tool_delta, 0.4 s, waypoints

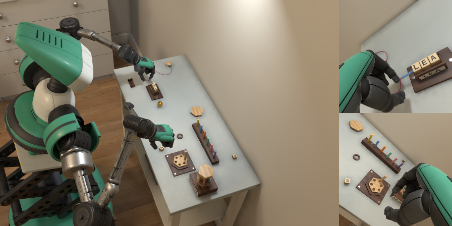R 17 1104 786, 0 100 -1, 89 0 45, 17, tips 15 25 124, 16 69 125, 6 44 74, -10 40 66, -22 39 60. L -56 1255 1295, 0 100 0, -89 0 -45, 8, tips 15 -30 124, 15 -63 126, 7 -43 74, -10 -40 66, -22 -39 59. Base. Camera 1298, 3 76 65, 100 -4 0

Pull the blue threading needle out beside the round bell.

R500500500500500500499t500500500i500499500m500500500r500500500l500500500 L533504494500500500501t500500500i500500500m500500499r500500500l500500500 B500500500
